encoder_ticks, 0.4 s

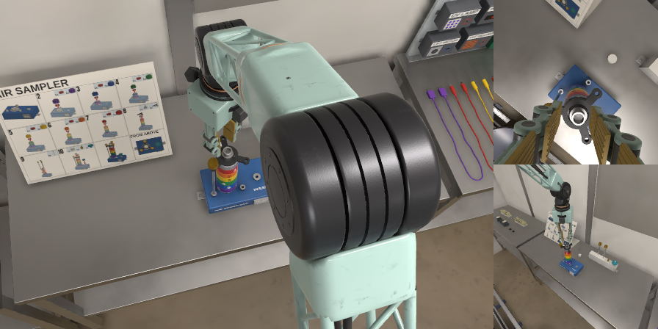R joints -2 36 98 0 47 148, 818 23 1167, 0 0 -100, 55 -83 0, 41. Torso joints 265. Base. Camera 318 148 2151, 39 -15 -91, -25 -97 5
2029,2454,3158,2049,2580,3733,41,265,0,0,2048

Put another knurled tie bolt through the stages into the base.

2076,2507,3048,2047,2634,3319,41,265,0,0,2048
